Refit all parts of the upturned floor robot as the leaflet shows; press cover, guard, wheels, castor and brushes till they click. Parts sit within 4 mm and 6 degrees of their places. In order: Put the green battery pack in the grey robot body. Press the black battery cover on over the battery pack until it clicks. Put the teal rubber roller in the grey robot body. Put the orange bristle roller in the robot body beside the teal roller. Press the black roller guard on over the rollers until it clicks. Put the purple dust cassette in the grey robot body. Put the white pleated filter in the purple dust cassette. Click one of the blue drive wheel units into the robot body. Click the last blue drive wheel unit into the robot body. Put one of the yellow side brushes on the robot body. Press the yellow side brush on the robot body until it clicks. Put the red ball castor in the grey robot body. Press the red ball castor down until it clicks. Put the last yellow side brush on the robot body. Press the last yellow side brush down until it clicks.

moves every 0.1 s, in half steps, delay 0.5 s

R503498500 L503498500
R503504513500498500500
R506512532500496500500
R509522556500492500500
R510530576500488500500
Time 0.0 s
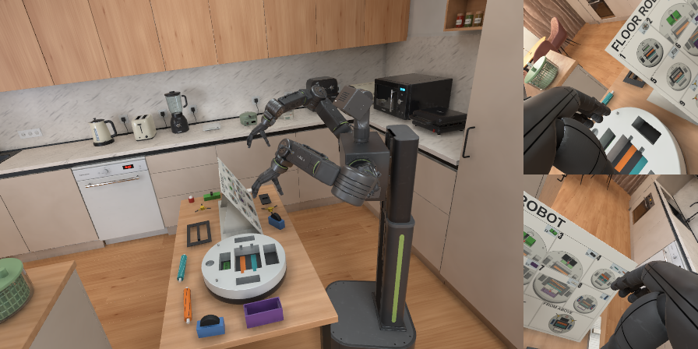C525 R481626607500600500401500514080t513490603i518589604m503590605r489590602l476588586e560584656 L490640507500600499599500486081t513510603i518411604m503410605r489410602l476412586e551604438

R510538594500484500500
R512544609500482500500e545562567
R512550621500480500500e550574570
R516554632500480500500e551590572
R517556639500478500500
R515558643500478500500
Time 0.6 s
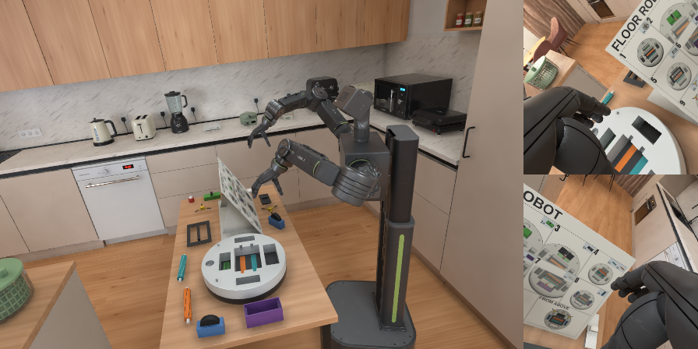C525 R481628614500600500401500511080t513490603i518589604m503590605r489590602l476588586e563587661 L490640507500600499599500486081t513510603i518411604m503410605r489410602l476412586e551604438

R515558646501478502500
R516560644501478502500
R516558644501478502500
R516558644501478502500
R515558643503478500500
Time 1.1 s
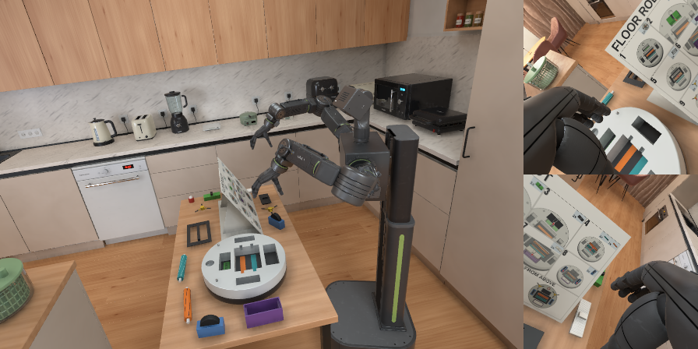C525 R483638636500600500400500498080t513490603i518589604m503590605r489590602l476588586e572602675 L490640507500600499599500486081t513510603i518411604m503410605r489410602l476412586e551604438

R515560643503478500500e509530508
R515556637503478500500e498522504
R515554630501478502500e487510500 L502500499
R514548617501480502500e480512499
R512542606501482502500e472504495
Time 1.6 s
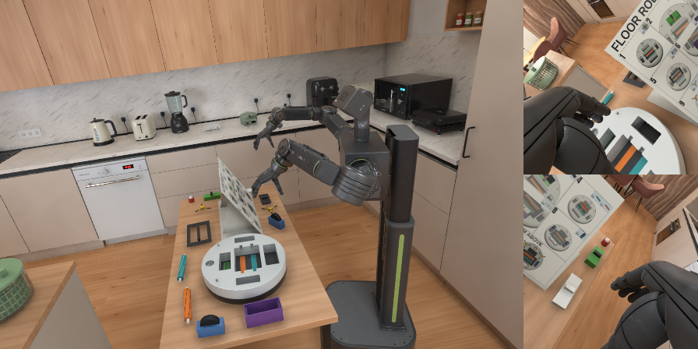C525 R486649664500600499401500483080t513490603i518589604m503590605r489590602l476588586e581617682 L490640507500600499599500486081t513510603i518411604m503410605r489410602l476412586e551604438

R509540584503486500500e469508495
R507542563503490500500e472508495
R507536539
R504524520
hold
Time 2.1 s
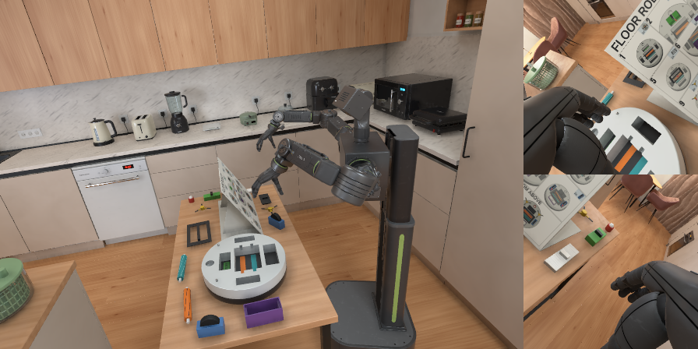C525 R488660690500600499405500469080t513490603i518589604m503590605r489590602l476588586e582622683 L490640507500600499599500486081t513510603i518411604m503410605r489410602l476412586e551604438

hold
hold
hold
hold
hold
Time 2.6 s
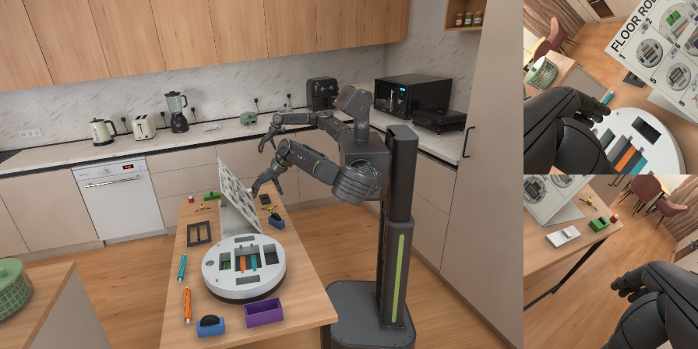C525 R489668702500600500407500463080t513490603i518589604m503590605r489590602l476588586e577623682 L490640507500600499599500486081t513510603i518411604m503410605r489410602l476412586e551604438

R505496496
hold
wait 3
R502494499 L502496499
R502488499e496488498 L502488499e498488501
R502476499e496476498 L502476499e498476501
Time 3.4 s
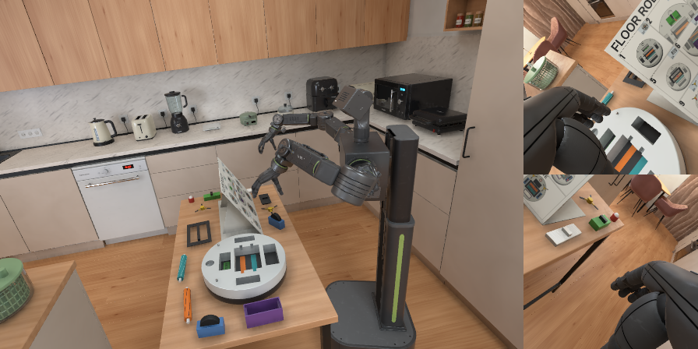C525 R490668702500600500407500463080t513490603i518589604m503590605r489590602l476588586e578624682 L490640507500600499599500486081t513510603i518411604m503410605r489410602l476412586e551604438

R503462497e497462500 L503462497e498462501
R503448497e497452500 L503450497e498450501
R503434497e497444500 L503436497e498442501
R503430497e496438498 L503430497e498436501
R502428499e496436498 L502430499e498434501
R502430499e496436498 L502432499e498434501
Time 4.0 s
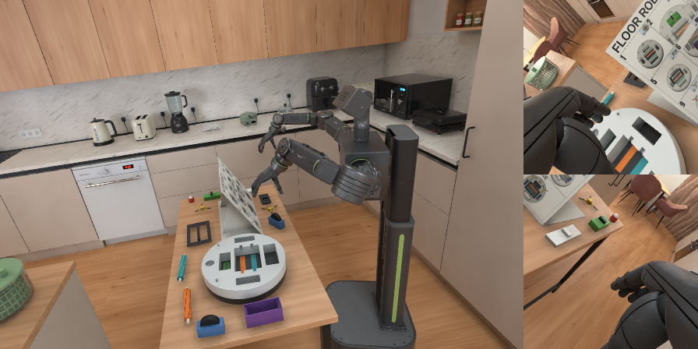C525 R489667702500600500407500463080t513490603i518589604m503590605r489590602l476588586e577622682 L490639507500600499599500486081t513510603i518411604m503410605r489410602l476412586e551603438

R502432499e496436498 L502434499e498436501
R503438497e496438498 L502438499e498438501
R503442497e497442500 L503442497e498442501
R503442497e497442500 L503442497e498442501
R502442499e496442498 L503444497e498442501
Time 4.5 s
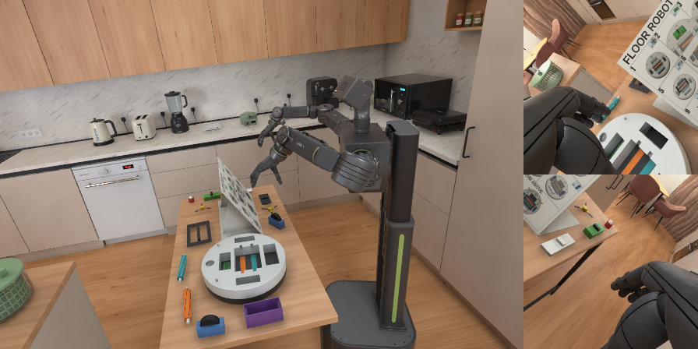C525 R490655702500600500407500463080t513490603i518589604m503590605r489590602l476588586e578612682 L490628507500600499599500486081t513510603i518411604m503410605r489410602l476412586e551592438

R502440499e496442498 L502440499e498440501
R502440499e496442498 L502442499e498442501
R503442497e497444500 L502444499e498444501
R503446497e497446500 L504448499e498446501
R503446497e497448500 L504448499e498446501
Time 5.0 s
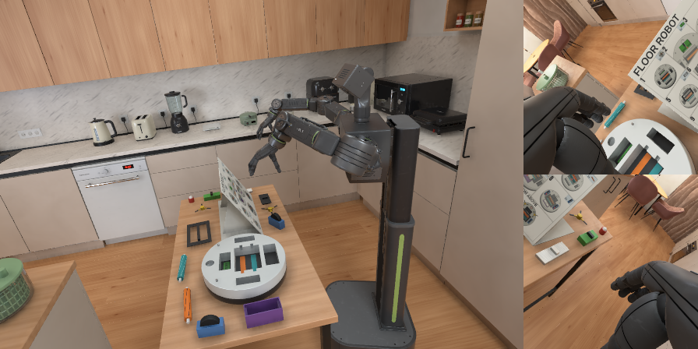C525 R490643702500600500407500463080t513490603i518589604m503590605r489590602l476588586e578598682 L490615507500600499599500486081t513510603i518411604m503410605r489410602l476412586e551579438

R503444497e496448498 L503446497e498446501
R503446497e496448498 L503448497e498446501
R502446499e496448498 L502448499e498446501
R502448499e496448498 L502448499e498446501
R502448499e496448498 L502448499e497448500
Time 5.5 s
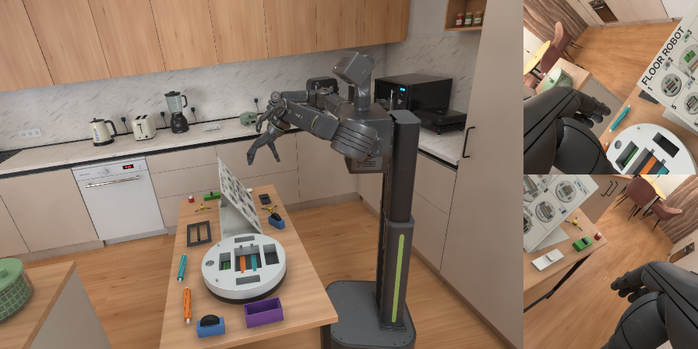C525 R490632702500600500407500463080t513490603i518589604m503590605r489590602l476588586e578588682 L490605507500600499599500486081t513510603i518411604m503410605r489410602l476412586e551568438

R503448497e497446500 L503448497e497446500
R503452497e497444500 L503452497e499446498
R503460497e497454500 L503462497e499454498
R503474497e497468500 L503476497e497468500
hold
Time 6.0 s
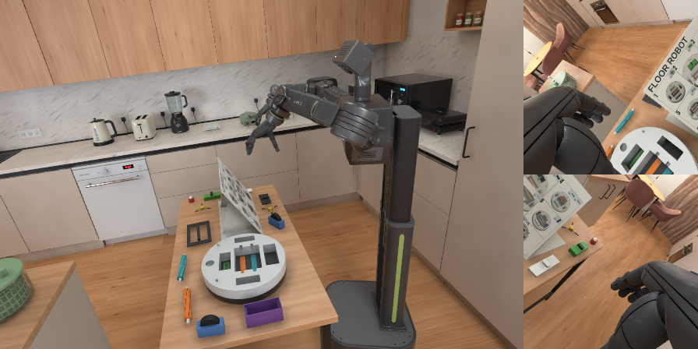C525 R490622702500600500407500463080t513490603i518589604m503590605r489590602l476588586e577578682 L490595507500600499599500486081t513510603i518411604m503410605r489410602l476412586e551558438

hold
hold
hold
B500500499
B502500494
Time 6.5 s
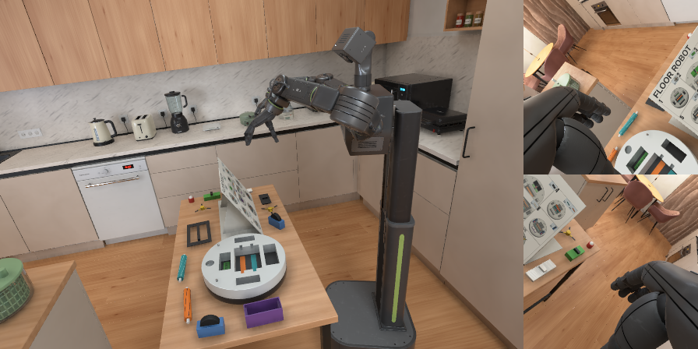C525 R490615702500600500407500463080t513490603i518589604m503590605r489590602l476588586e578570682 L490587507500600499599500486081t513510603i518411604m503410605r489410602l476412586e551550438

B506501486
B510502477
B514503468
B518503459
B522504451
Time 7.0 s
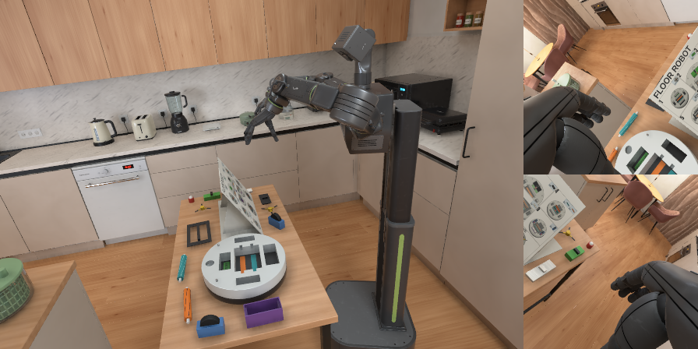C525 R490614703500600500407500463080t513490603i518589604m503590605r489590602l476588586e578570682 L490587508500600499599500485081t513510603i518411604m503410605r489410602l476412586e550550438

B524504443
B527504437
B530504431
B532505425
B534505420
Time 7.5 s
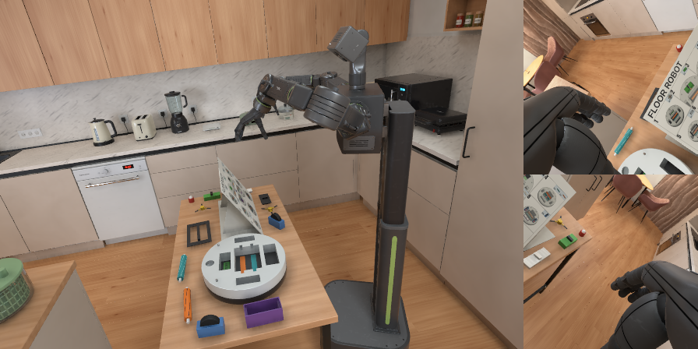C525 R501614715500600500403500475080t513490603i518589604m503590605r489590602l476588586e586570684 L477587522500600499596500473081t513510603i518411604m503410605r489410602l476412586e529550446

B535505417
B537505416
B537505414
B538505413
B537505413
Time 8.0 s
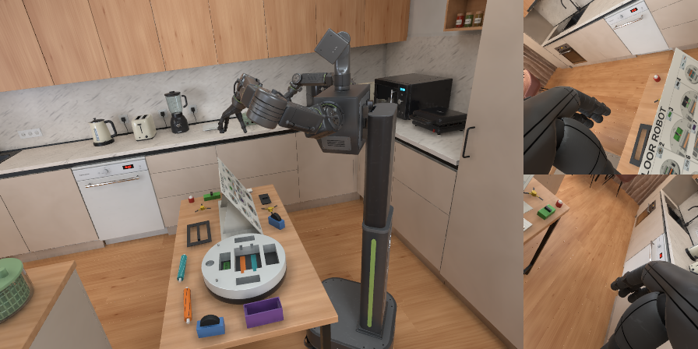C525 R526614734500600500400500497080t513490603i518589604m503590605r489590602l476588586e600570686 L459587551500600499588500452081t513510603i518411604m503410605r489410602l476412586e497550462

B536505415
B535504418
B534504421
B532505426
B530505431
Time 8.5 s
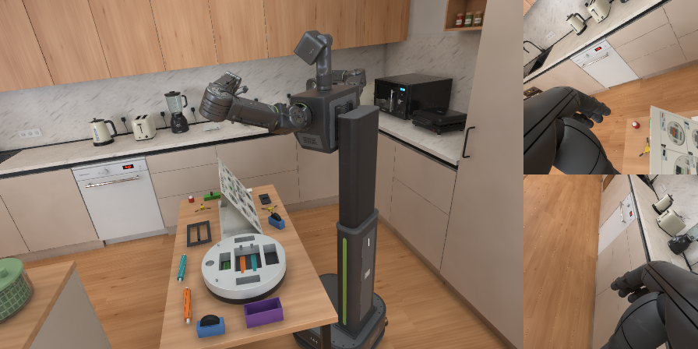C525 R566614751500600500404500528080t513490603i518589604m503590605r489590602l476588586e621570682 L446587597500600499569500428081t513510603i518411604m503410605r489410602l476412586e456550500

R499498496500498500500 B527504437
R499496496 B524504444
B520503452
B517503460
B514502468
